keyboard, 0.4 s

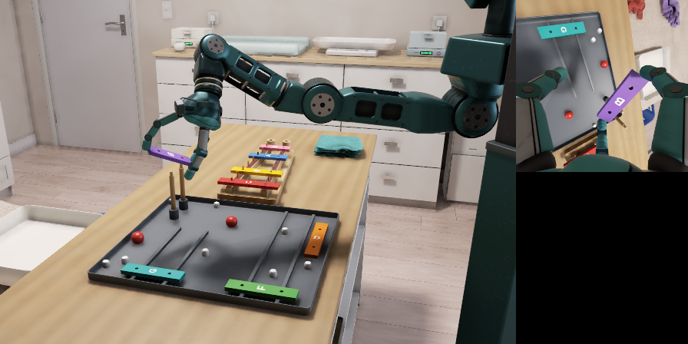R -176 378 1078, -47 88 -9, -49 -17 85, 122, tips 0 -65 153, 61 35 153, -62 36 153. Base. Camera 1366, 0 35 93, 100 0 0

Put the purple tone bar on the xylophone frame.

> a40 r20 w89 i16 q13 j16 x15
